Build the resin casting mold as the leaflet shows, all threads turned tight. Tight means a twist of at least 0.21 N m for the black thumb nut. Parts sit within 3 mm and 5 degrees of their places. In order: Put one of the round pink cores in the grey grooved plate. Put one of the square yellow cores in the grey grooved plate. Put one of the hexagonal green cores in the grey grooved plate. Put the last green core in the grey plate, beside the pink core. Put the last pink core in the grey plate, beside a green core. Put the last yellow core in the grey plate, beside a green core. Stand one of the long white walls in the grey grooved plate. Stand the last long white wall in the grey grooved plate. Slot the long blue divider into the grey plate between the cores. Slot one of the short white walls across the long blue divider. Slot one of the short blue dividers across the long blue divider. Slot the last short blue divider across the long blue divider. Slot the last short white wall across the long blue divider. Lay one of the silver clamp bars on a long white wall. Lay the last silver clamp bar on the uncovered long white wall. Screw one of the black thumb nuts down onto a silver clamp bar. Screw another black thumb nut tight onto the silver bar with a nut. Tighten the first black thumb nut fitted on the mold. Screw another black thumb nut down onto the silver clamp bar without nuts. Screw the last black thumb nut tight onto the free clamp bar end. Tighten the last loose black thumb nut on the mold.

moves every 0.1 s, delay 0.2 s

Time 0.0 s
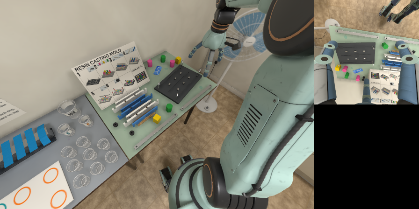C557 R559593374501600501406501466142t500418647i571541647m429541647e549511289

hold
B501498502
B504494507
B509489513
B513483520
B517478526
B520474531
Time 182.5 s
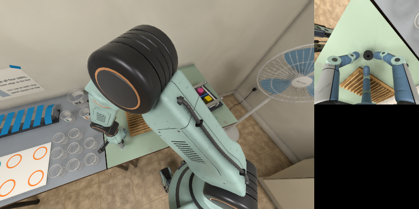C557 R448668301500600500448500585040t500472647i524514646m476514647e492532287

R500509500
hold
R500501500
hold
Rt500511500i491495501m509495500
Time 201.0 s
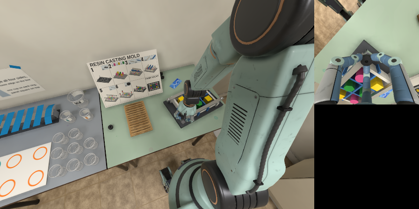C557 R539656332500600500454500589023t500481645i517510645m483510646e541514296

R501500500500558499500
R500500500500558500500
R500499500500558500500
R500499500500558500500
R500499500500558499500i485492492m515488490
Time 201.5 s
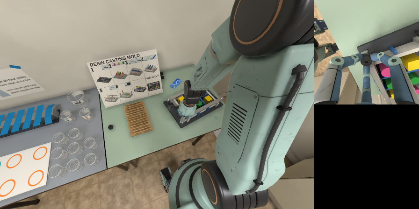C557 R539656332500600500559500581023t500480645i517510645m483509646e541514296

R501499500500558499500
R500500500500559499500
R500499500501558500500
R500499500501558500500
R500500500500558499500t500510496i489494495m512491494
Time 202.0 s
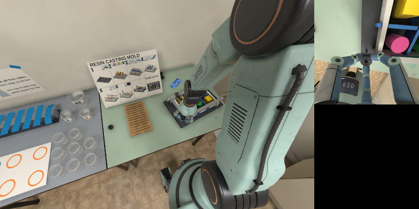C557 R539656332500600499599500483023t500480645i517510645m483509646e542514296

R500499500500559499500t500503498i496498498m504497498
R500499500500554500500t500499500i501501500m499501500
R500500500500533500500t500497500i503502500m497501500
R500500501500511500500t500496500i503502500m497501500
Rt500497500
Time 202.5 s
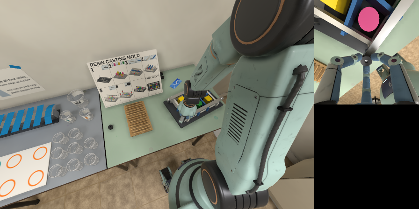C557 R539656332500600500537500407026t500479645i518510645m482510646e542514296

Rt500499500
R500499499
R500492499
R499484500t500499500i501500500m498502499
R492482499500496500500t500498501i502501501m498502500
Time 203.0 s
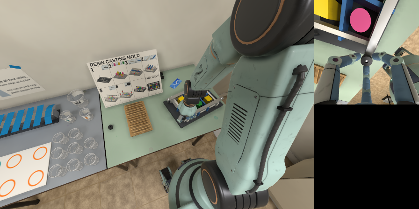C557 R539655332500600500533500406031t500476645i521512645m479511647e542513294

R481485498500492500500t500497501i503502501m497503500
R465491498500485500500t500497501
R451497497499479500500
R444500496499477500500
R441501495500476501500i501500500
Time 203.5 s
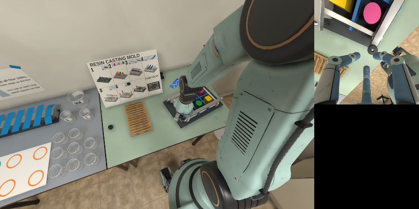C557 R528648331500600500549500413038t500473646i523514646m476514646e538511288

R440501495500474501500
R441501495500474501500
R439500495499475501500
R440500495499475501500
R439501495500474501500
